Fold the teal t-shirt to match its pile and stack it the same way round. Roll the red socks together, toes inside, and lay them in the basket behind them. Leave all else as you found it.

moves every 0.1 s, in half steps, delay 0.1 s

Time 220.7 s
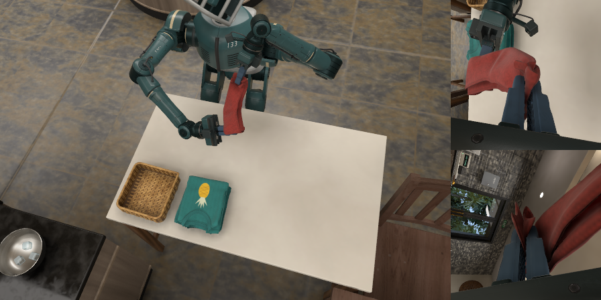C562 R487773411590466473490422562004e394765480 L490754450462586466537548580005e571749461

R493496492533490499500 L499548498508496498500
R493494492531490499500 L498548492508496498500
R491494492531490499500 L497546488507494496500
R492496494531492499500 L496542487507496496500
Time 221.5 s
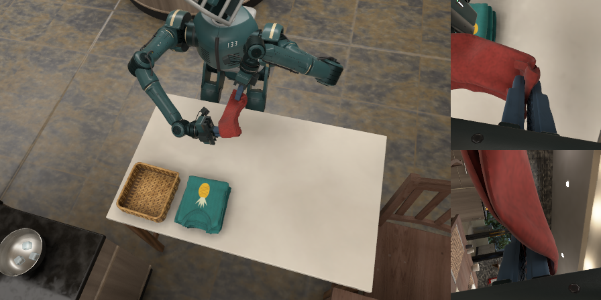C562 R484771407593476471481404520004e395756482 L488772446468591474534537587005e573756459

R493496496525494499500e492500502 L494530479506496498500
L493528475
L491530469
R501500498502500499500 L490530465
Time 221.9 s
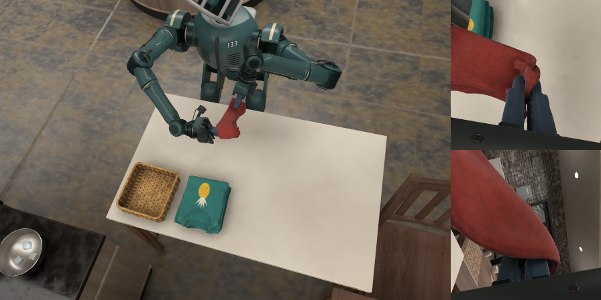C562 R483770406594479471480402507004e395756483 L487779441469592476532534588005e573759457

L491528469
R500500500 L494516481
hold
hold
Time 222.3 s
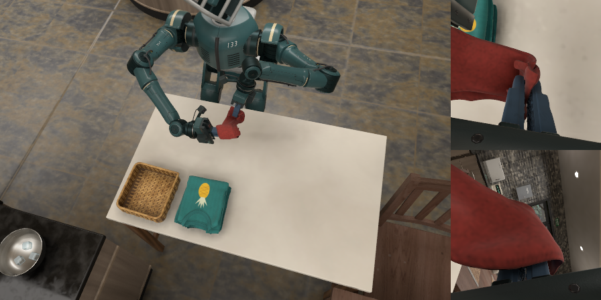C562 R483771406593479471480402506004e395756482 L485784435469592476532534588005e572762455

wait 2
L500500500
hold
R500500500502500499500
R500500500513496496500 L504500499
R500500500529494493500 L508500498
R500500500535492492500 L510500497
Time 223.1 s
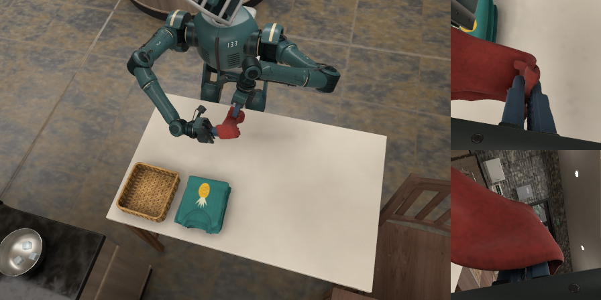C562 R483770406594479471479402502004e395756482 L485783435469592476532534588005e572762456

R500500500537492491500 L510500497
R500500500537492491500 L508500498
R500500500537492491500 L508500498
R500500500536494489500e494506500 L510500499
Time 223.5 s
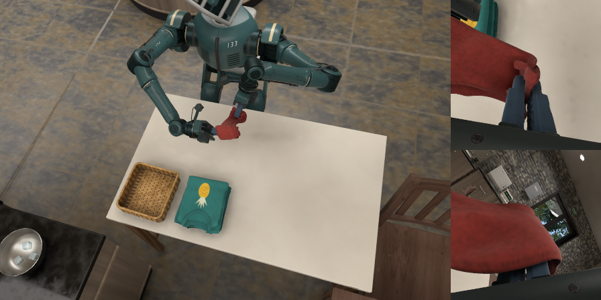C562 R483770406594481472474407475004e396754483 L487783435469592476532534588005e573763456

R500500500535494490500 L510500497
R500500500535494492500 L510500497
R501500504537492491500 L510500497
R502500506537492491500 L510500499
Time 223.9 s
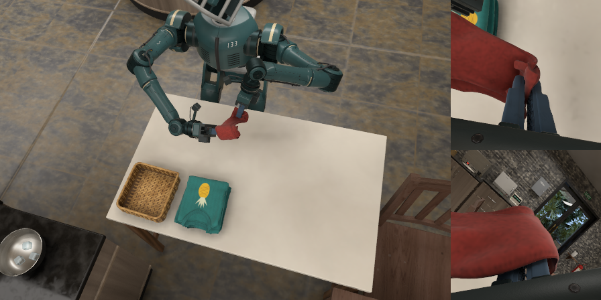C562 R483770406594482471469418451004e395754483 L489783434469592476532534588005e575764457

R502500508537494491500 L508500498
R502500508535494492500 L504500499501500498500
R502502508537494491500e492500502 L502500499
R502502508537494491500e488506501
